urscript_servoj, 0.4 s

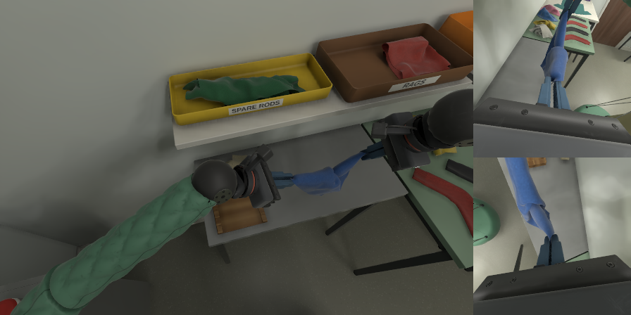R joints 98 52 -75 127 90 -92 -14, 637 -151 281, 31 13 -94, 95 -3 31, 2. L joints 76 54 -65 127 106 -49 -21, 629 47 246, 9 -85 -52, -100 -7 -5, 7. Torso joints 505. Base. Camera 417 211 748, 52 -9 -85, -21 -98 -3
servoj([1.7058, 0.9016, -1.3054, 2.2219, 1.5766, -1.6047, -0.2382]) # right
rq_move(251) # right
servoj([1.3182, 0.9506, -1.1302, 2.2083, 1.8572, -0.8537, -0.3678]) # left
rq_move(238) # left
set_torso([0.505])
set_base([0.000, 0.000, 0.0000])

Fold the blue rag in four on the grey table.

servoj([1.6925, 0.9238, -1.2957, 2.2252, 1.5872, -1.5797, -0.2573]) # right
rq_move(255) # right
servoj([1.3164, 0.9602, -1.1331, 2.2095, 1.8647, -0.8507, -0.3800]) # left
rq_move(242) # left
set_torso([0.508])
